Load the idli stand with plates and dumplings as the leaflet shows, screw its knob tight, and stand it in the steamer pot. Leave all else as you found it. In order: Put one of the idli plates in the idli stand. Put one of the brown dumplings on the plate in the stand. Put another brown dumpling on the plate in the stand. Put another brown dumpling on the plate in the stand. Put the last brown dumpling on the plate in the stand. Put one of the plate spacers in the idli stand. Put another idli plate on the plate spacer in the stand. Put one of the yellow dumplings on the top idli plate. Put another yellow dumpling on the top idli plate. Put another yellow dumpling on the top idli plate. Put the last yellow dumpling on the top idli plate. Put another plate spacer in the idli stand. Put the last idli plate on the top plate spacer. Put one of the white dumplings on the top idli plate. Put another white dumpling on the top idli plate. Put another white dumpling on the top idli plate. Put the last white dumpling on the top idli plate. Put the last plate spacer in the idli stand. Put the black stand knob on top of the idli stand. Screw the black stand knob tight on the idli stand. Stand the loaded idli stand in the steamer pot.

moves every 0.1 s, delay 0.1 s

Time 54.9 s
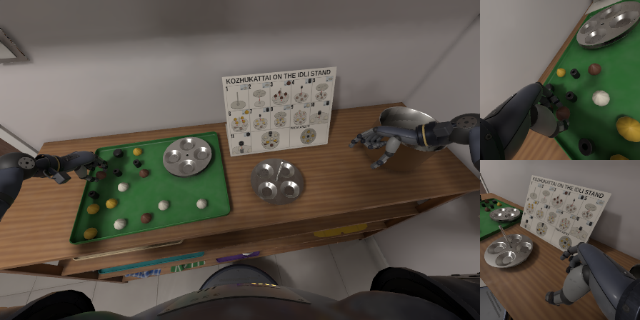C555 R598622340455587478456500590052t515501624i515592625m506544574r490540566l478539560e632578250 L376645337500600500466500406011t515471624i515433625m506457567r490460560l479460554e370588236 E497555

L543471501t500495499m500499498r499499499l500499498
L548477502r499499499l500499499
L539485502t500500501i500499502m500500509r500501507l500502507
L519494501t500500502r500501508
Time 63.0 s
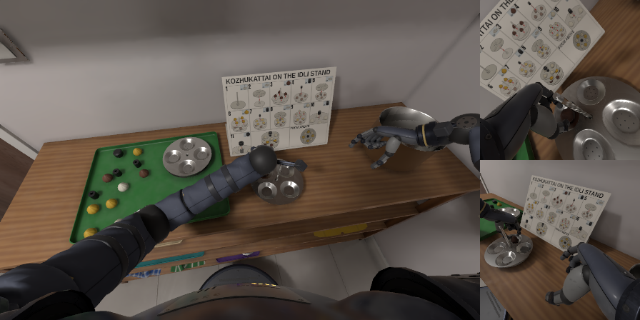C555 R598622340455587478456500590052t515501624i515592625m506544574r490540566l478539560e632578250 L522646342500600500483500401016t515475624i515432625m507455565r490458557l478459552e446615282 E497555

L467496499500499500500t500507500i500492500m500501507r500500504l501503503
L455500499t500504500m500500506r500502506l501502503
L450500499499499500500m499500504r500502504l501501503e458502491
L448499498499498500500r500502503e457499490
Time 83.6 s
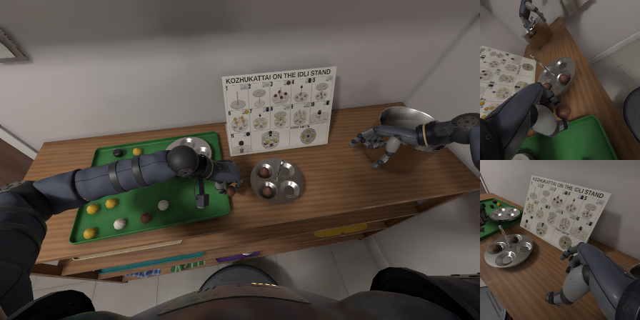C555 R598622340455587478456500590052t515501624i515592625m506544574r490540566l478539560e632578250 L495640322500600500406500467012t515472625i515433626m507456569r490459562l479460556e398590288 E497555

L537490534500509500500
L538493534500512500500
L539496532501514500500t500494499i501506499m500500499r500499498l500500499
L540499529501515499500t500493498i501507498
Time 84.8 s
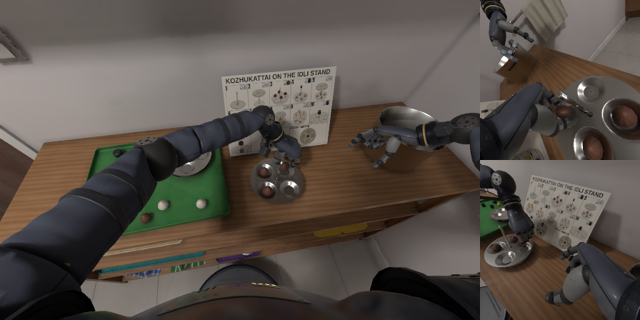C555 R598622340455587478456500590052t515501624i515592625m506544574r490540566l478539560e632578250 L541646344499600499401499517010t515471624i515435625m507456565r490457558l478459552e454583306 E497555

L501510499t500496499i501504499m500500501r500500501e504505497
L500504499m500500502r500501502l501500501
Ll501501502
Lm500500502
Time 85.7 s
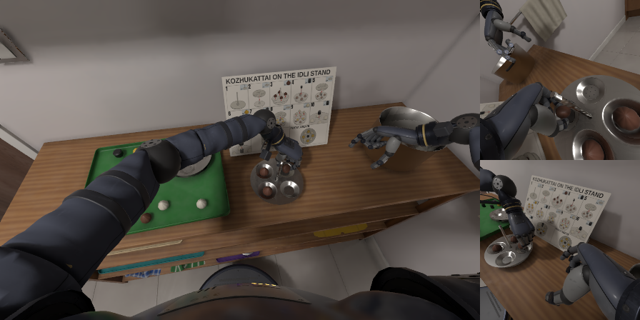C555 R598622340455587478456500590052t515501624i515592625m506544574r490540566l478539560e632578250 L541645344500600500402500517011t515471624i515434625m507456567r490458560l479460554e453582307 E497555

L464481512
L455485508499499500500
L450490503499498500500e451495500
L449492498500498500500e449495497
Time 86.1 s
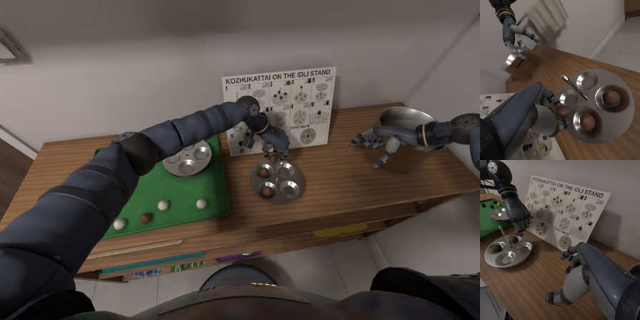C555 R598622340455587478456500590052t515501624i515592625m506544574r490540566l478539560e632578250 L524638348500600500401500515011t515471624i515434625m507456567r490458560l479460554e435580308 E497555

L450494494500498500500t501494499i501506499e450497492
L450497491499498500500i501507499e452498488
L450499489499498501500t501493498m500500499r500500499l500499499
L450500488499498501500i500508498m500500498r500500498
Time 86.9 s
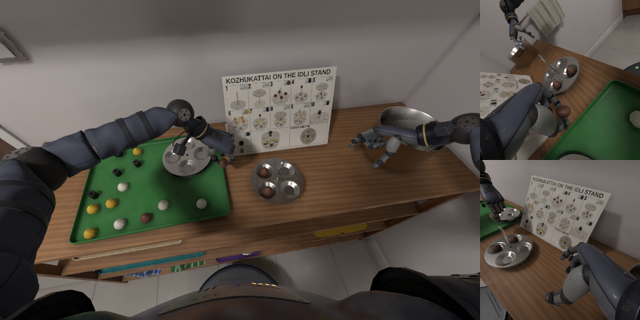C555 R598622340455587478456500590052t515501624i515592625m506544574r490540566l478539560e632578250 L480636339500600501400500509010t515471624i515435625m507456565r490458558l478459553e395578292 E497555

L452505484499497500500t501494499i501505499e466495471
L452506484t501495499i501504499m500500501r500501501l501500501e468495469
L452507484500498500500t500496499m500500502
L453509483500498501500m499500503r500501502l500500502
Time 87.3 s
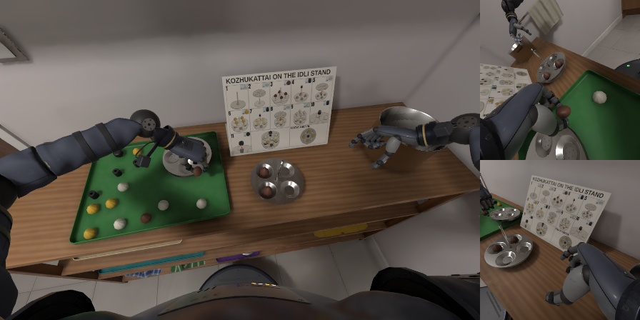C555 R598622340455587478456500590052t515501624i515592625m506544574r490540566l478539560e632578250 L459638332500600500400500505010t515471625i515434625m507456565r490458558l479459553e380576278 E497555

L453510483500498501500
L454512483499498500500
L457514484499498500500
L461516487
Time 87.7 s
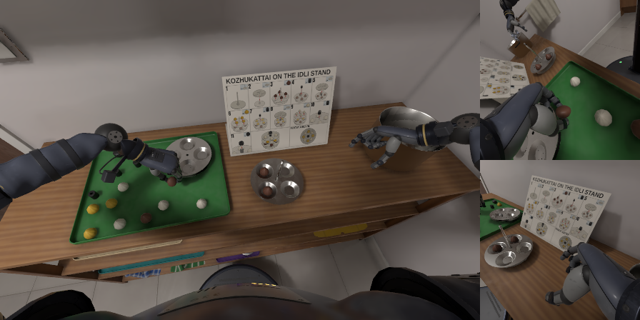C555 R598622340455587478456500590052t515501624i515592625m506544574r490540566l478539560e632578250 L440642326500600500400500502011t515471625i516434625m506456567r490459560l478459554e373574267 E497555

L468518490500499500500
L477520493e496499491
L486519496
L494516498
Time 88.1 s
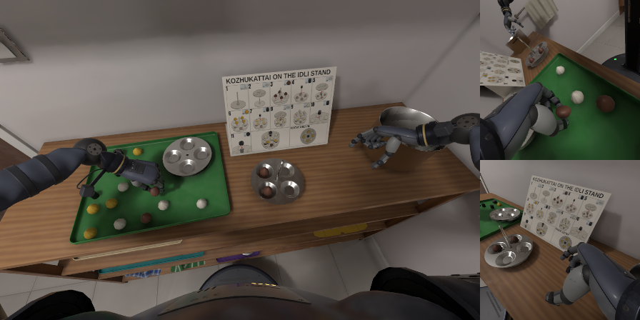C555 R598622340455587478456500590052t515501624i515592625m506544574r490540566l478539560e632578251 L426650321500600500400500500011t515471625i516434625m506456567r490459560l478459555e369573259 E497555

L498510499
hold
L500500500
hold
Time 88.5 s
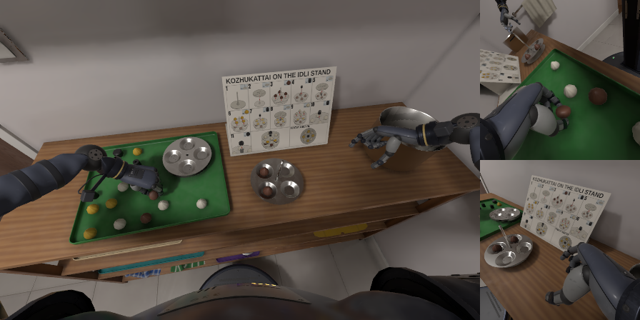C555 R598622340455587478456500590052t515501624i515592625m506544574r490540566l478539560e632578250 L424655320500600500400500500011t515471625i516434625m506456567r490459560l478459555e369575259 E497555

Lt501496499
Lt500498500i500502500
Lt500501500i500499500
L500499500t500502500i500498500
Lt500503500i500497500
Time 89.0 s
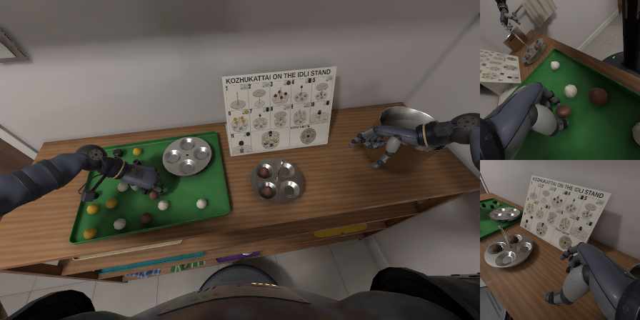C555 R598622340455587478456500590052t515501624i515592625m506544574r490540566l478539560e632578250 L424655320500600500400500500012t515472625i515433626m506456567r490459560l478459555e369575259 E497555

Lt500504500i500496500
Lt500510500i500491500m500500502r500500502l500500501
Lt500512500i500490500r500501503l501501503
Lm500501505r500501504l501502503
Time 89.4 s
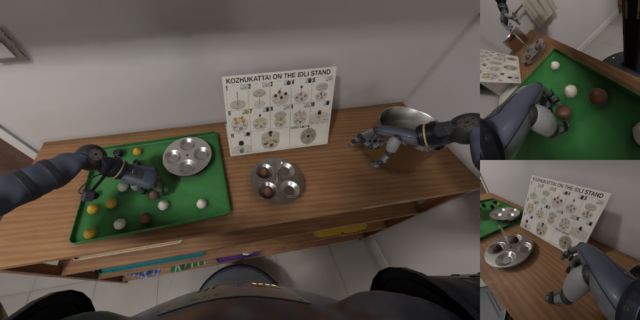C555 R598622340455587478456500590052t515501624i515592625m506544574r490540566l478539560e632578250 L424655321500600500400500500024t515480625i516425626m506456569r490459561l478459555e369574259 E497555

Lr500501503l501501503
Lm500500504l500500502
Lr500500502
Ll500500501
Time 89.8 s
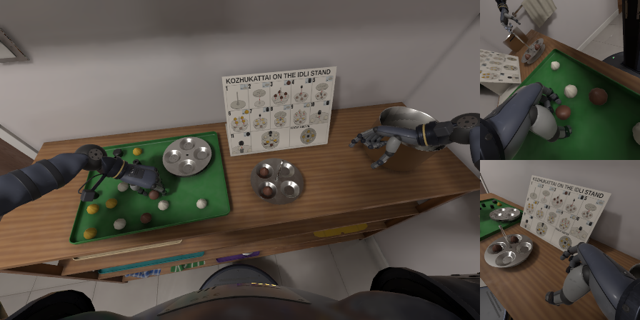C555 R598622340455587478456500590052t515501624i515592625m506544574r490540566l478539560e632578250 L424655321500600500400500500033t515486625i516420626m506456574r490460565l479461559e369574259 E497555

hold
L500499500
L500497500
L500494500
L500489500
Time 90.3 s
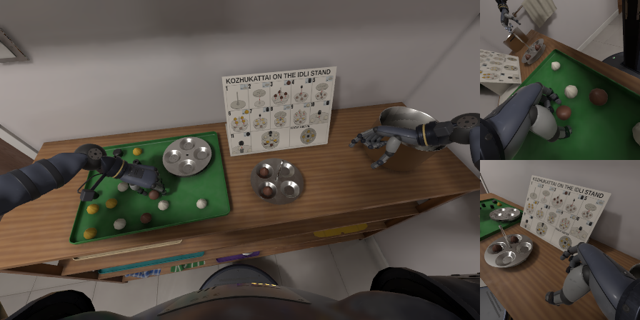C555 R598622340455587478456500590052t515501624i515592625m506544574r490540566l478539560e632578250 L424654320500600500400500500033t515487625i516420626m506456574r491460566l479461560e369574259 E497555

L500485500
L500487500497496500500
L500493500494491500500
L499497501491488499500
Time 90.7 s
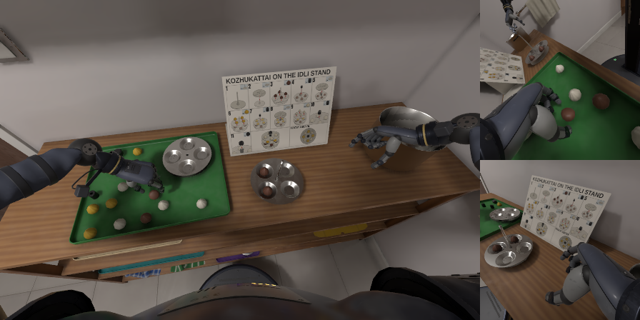C555 R598622340455587478456500590052t515501624i515592625m506544574r490540566l478539560e632578250 L424649321500600497400500496033t515487625i516420626m506456574r491460566l479461560e368572258 E497555

L499498502489487498500
L499498502489486498500
L499498501489485498500
L499498501490485497500
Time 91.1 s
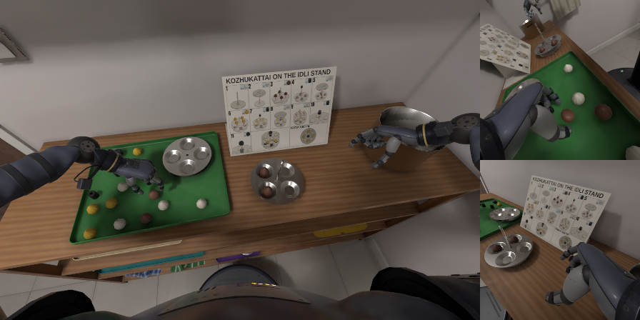C555 R598622340455587478456500590052t515501624i515592625m506544574r490540566l478539560e632578250 L424647320505598482403500475033t515487625i516420626m506456574r491460566l479461560e369572259 E497555

L499498501490485496500
L498498501490485496500
L498499500490485495500
L498499500490485494500e499498498
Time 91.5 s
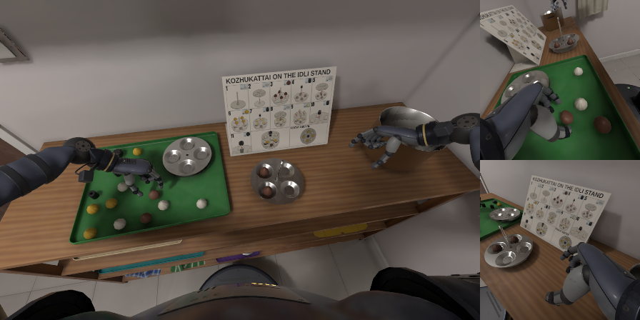C555 R598622340455587478456500590052t515501624i515592625m506544574r490540566l478539560e632578250 L424646321516594469411500454033t515487625i516420626m506456574r491460566l479461560e369573259 E497555

L497499501491485494500
L497499500491485494500
L498499499491485493500
L498498500492485492500
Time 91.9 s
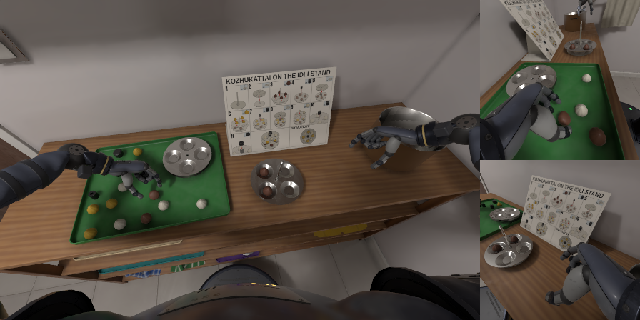C555 R598622340455587478456500590052t515501624i515592625m506544574r490540566l478539560e632578250 L423646320533586461425500434033t515487625i516420626m506456574r491460566l479461560e368573257 E497555

L498499500493486492500
L497499500493486492500
L497499499494486492500
L498499498495487492500
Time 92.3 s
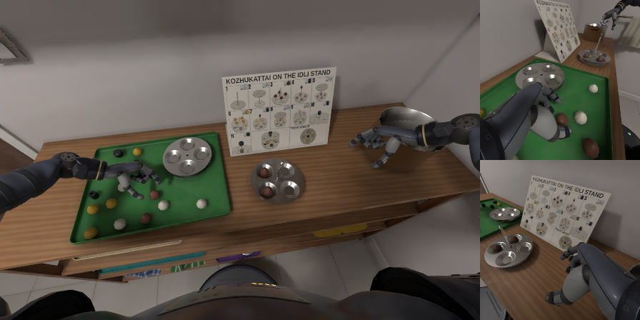C555 R598622340455587478456500590052t515501624i515592625m506544574r490540566l478539560e632578250 L423645320552576462441500419033t515487625i516420626m506456574r491460566l479461560e367573253 E497555

L499499498496489493500
L498499499497491494500
L499499500497493496500
L499500500498496498500
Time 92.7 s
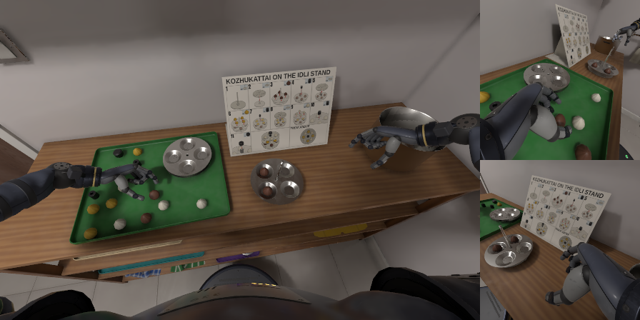C555 R598622340455587478456500590052t515501624i515592625m506544574r490540566l478539560e632578250 L423644320565568467454500411033t515487625i516420626m506456574r491460566l479461560e366573249 E497555

L500499500500499499500
hold
hold
L501503500500508500500
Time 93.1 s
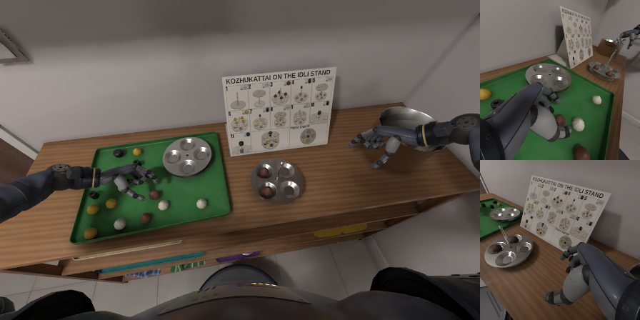C555 R598622340455587478456500590052t515501624i515592625m506544574r490540566l478539560e632578250 L423644320567567468457500410033t515487625i516420626m506456574r491460566l479461560e366573248 E497555

L503507501500516500500
L504509503500518500500e512513527
L503511503500518500500
L503512502500518500500
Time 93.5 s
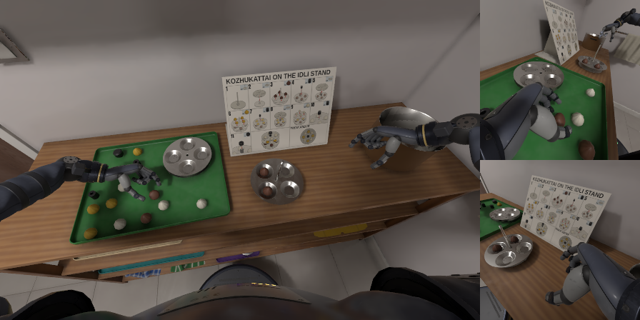C555 R598622340455587478456500590052t515501624i515592625m506544574r490540566l478539560e632578250 L424647320558567454438500422033t515487625i516420626m506456574r491460566l479461560e369577255 E497555

L503512500500517500500
L501507500500511500500
hold
L500500500
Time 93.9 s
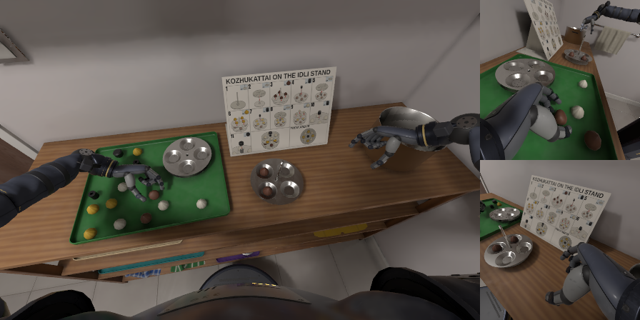C555 R598622339455587478456500590052t515501624i515592625m506544574r490540566l478539560e632578250 L424651320548567443423500436033t515487625i516420626m506456574r491460566l479461560e375583265 E497555

hold
L500501500t500495500i499504500
L500504501i499505500
L500508500t500495500i500505500
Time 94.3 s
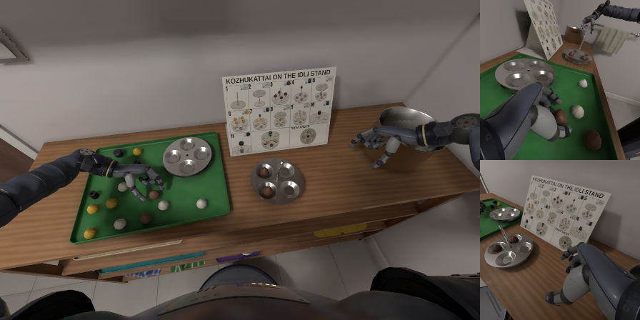C555 R598622340455587478456500590052t515501624i515592625m506544574r490540566l478539560e632578250 L424652320548567443423500436030t515484625i515422626m506456574r491460566l479461560e375583266 E497555

L500507500t500495500i500506500
L500505500t500495500i500506500
Lt500495500i500506500
Lt500495500i500507500
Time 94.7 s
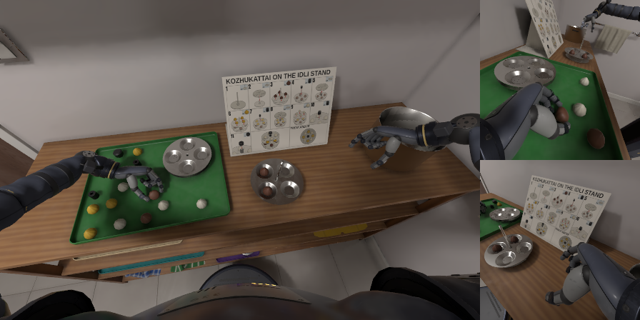C555 R598622340455587478456500590052t515501624i515592625m506544574r490540566l478539560e632578250 L424654320548567443424500436020t515478625i515429626m506456574r491460566l479461560e377584266 E497555

Lt500495500i500507500
Lt500496499i500504499
Lt500492498i501507498m500500498r500500498l500500498
Li501508498m500500497r500500497
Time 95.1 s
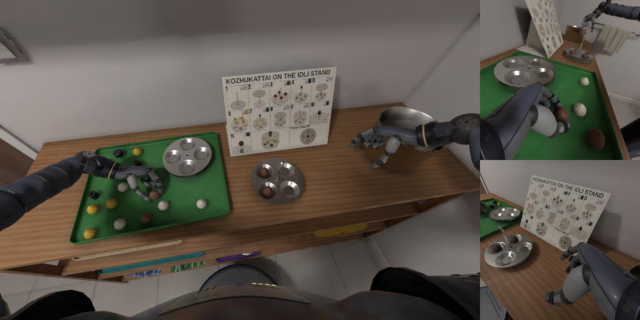C555 R598622340455587478456500590052t515501624i515592625m506544574r490540566l478539560e632578250 L424654320548567443424500436017t515476625i515432626m506456574r491460566l479461559e377584266 E497555

Lt501490498i501509498m500500497l501500497
Lm500500497r500500497
L501498500m500500497r500500497l501500498
L504491499500500501500m500500497l500500498
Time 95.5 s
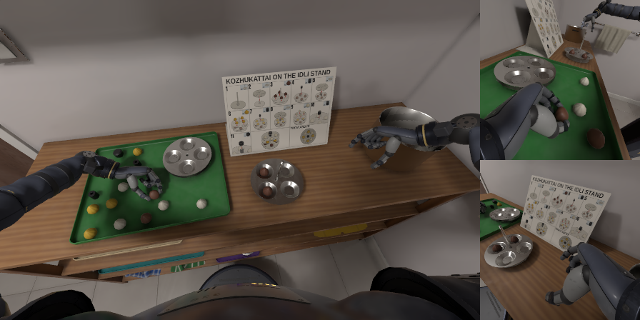C555 R598622340455587478456500590052t515501624i515592625m506544574r490540566l478539560e632578250 L424654320548567443424500436015t515475624i515433626m506456570r491460562l479461556e377584266 E497555

L509483499502500502500m500500497r499500497l500500498
L520477498506501505500
L532475496510503508500i501508498m500500497r500499498l500499498e487479492
L541477494512503510500e490480496
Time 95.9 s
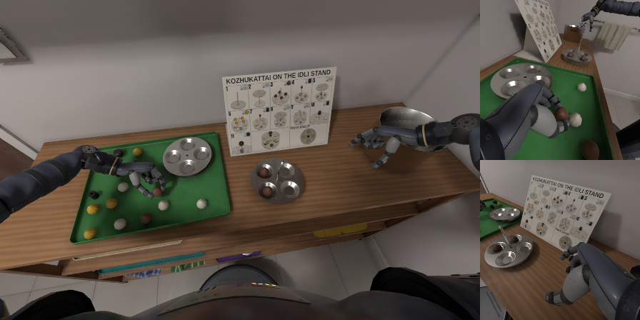C555 R598622340455587478456500590052t515501624i515592625m506544574r490540566l478539560e632578250 L431647320543573447423500437014t515474624i515434626m506456567r490460559l479461554e374580264 E497555

L546480493513503510500e493484497
L546483493514503510500r499499499l500499499
L543486493515503510500
L542488493515504510500
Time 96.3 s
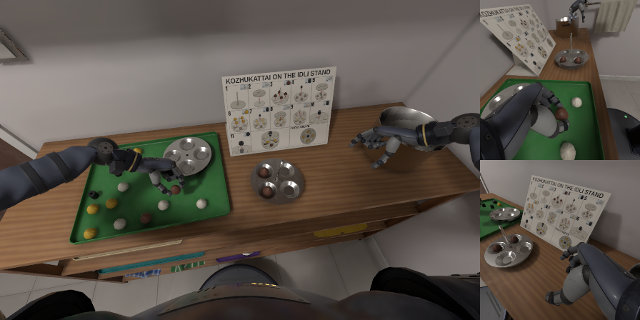C555 R598622340455587478456500590052t515501624i515592625m506544574r490540566l478539560e632578250 L452638317526590464419500441013t515474624i515434625m506456565r490459558l478459552e370572264 E497555

L542490492515504510500
L541491493515503510500
L540492493515503510500
L540493494515503510500
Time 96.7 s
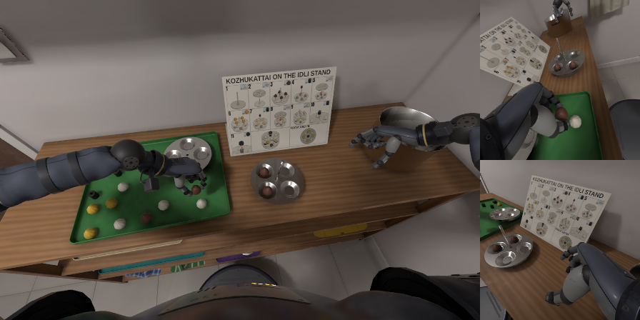C555 R598622340455587478456500590052t515501624i515592625m506544574r490540566l478539560e632578250 L468635315511598482416500445013t515474624i515434625m506456565r490459558l478459552e373571270 E497555

L539494495516503510500e525511530
L539495495516503509500
L539496495516503509500
L539498496516503509500
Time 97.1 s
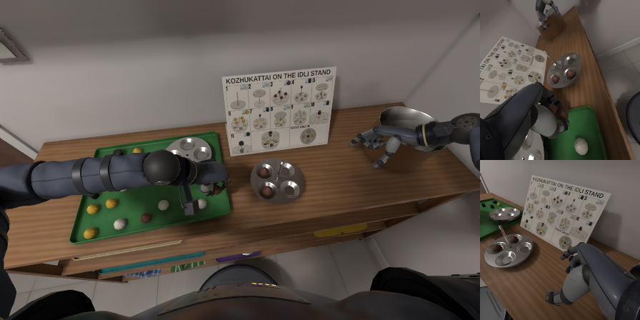C555 R598622340455587478456500590052t515501624i515592625m506544574r490540566l478539560e632578250 L485633313496600505414500450013t515474624i515434625m506456565r490459558l478459552e384576283 E497555

L539499496516504509500
L539499496517504509500
L539500497517503508500e553514524
L540502498516503508500
